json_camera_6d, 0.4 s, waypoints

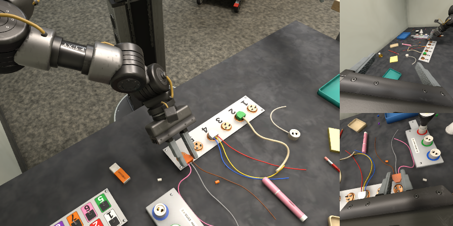R 45 111 645, 45 88 18, -80 48 -36, 24. L 482 -333 704, -22 91 -36, -83 2 56, 110. Base. Camera 625, -3 -63 -78
{"right": {"position": [0.045, 0.111, 0.645], "rotation": [0.403, -0.019, -0.915, -0.798, 0.483, -0.361], "gripper": 0.024}, "left": {"position": [0.482, -0.333, 0.704], "rotation": [-0.519, -0.420, -0.744, -0.826, 0.022, 0.563], "gripper": 0.110}, "base": [0.000, 0.000, 0.000]}

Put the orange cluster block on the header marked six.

{"right": {"position": [0.039, 0.103, 0.657], "rotation": [0.409, -0.012, -0.912, -0.797, 0.481, -0.364], "gripper": 0.000}, "left": {"position": [0.482, -0.333, 0.704], "rotation": [-0.519, -0.420, -0.744, -0.826, 0.022, 0.563], "gripper": 0.110}, "base": [0.000, 0.000, 0.000]}
